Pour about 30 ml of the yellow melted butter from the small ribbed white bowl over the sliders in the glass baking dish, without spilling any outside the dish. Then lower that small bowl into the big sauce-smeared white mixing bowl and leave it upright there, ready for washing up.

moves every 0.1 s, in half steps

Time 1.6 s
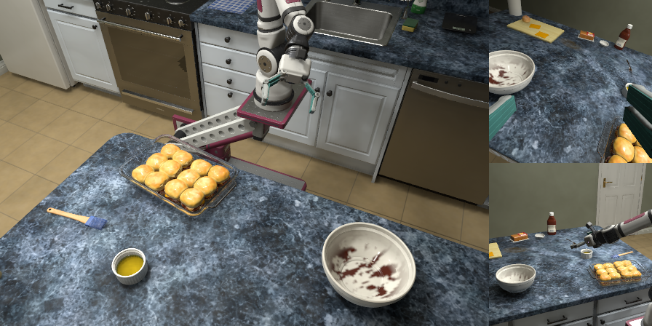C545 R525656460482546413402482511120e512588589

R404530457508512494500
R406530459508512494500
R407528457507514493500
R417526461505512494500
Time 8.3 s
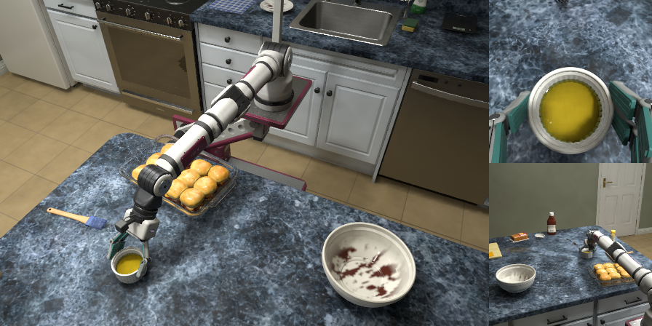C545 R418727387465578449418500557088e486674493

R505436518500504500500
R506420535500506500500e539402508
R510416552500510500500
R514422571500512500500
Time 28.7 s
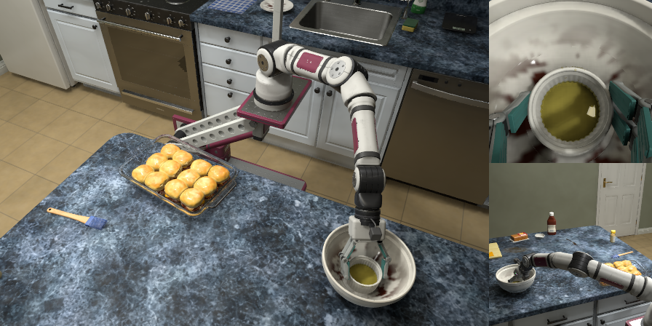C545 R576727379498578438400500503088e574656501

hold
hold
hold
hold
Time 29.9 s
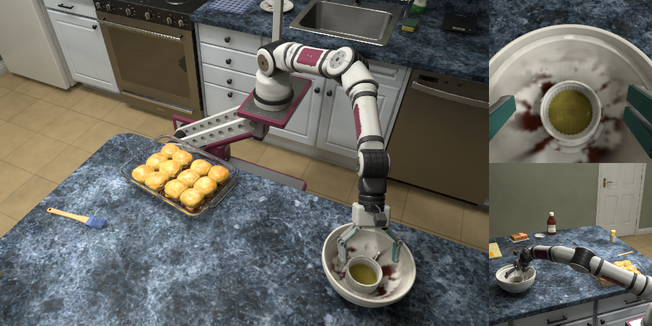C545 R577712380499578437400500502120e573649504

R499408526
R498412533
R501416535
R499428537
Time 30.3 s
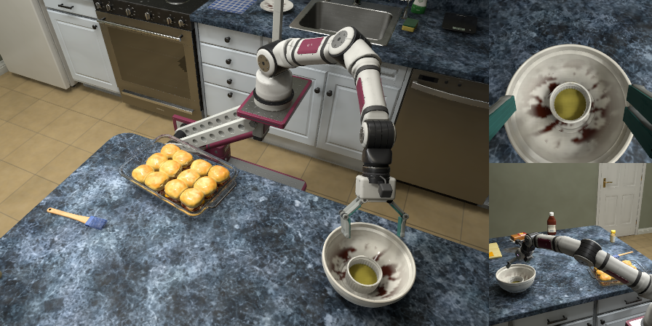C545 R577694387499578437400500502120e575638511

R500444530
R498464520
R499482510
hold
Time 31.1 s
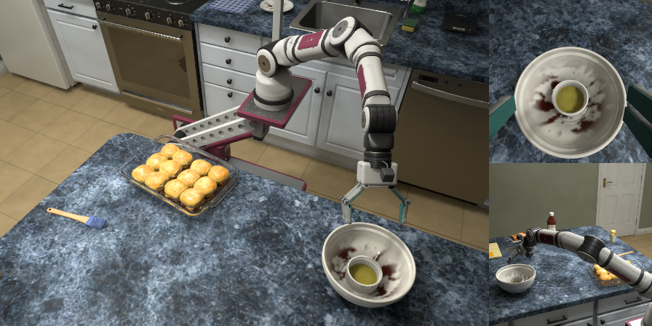C545 R577687390498578438400500503120e575632516

hold
hold
hold
hold
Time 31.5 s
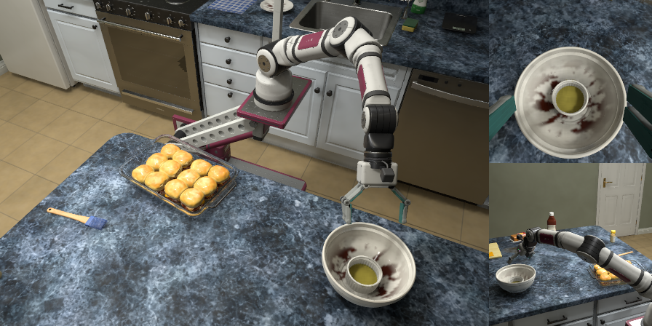C545 R577688390498578438400500503120e575632516

hold
hold
hold
hold
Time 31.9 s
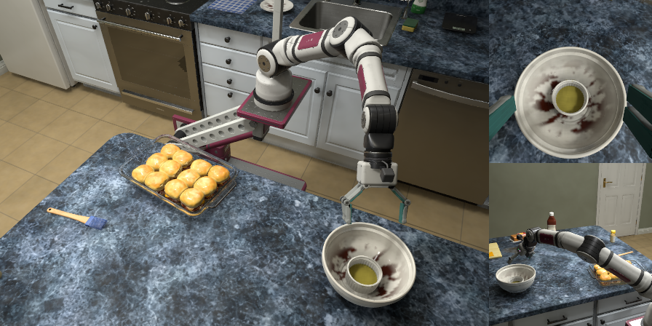C545 R577688390498578438400500503120e575632516

hold
hold
hold
hold
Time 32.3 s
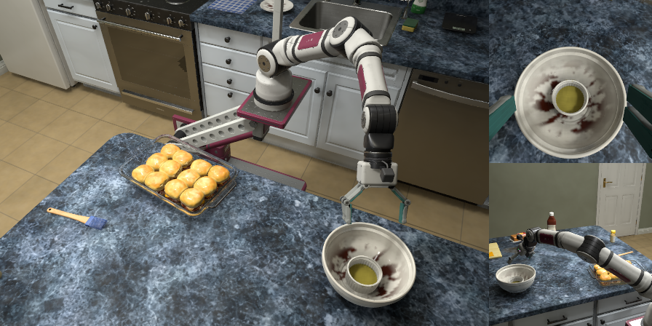C545 R577688390498578438400500503120e575632516

done
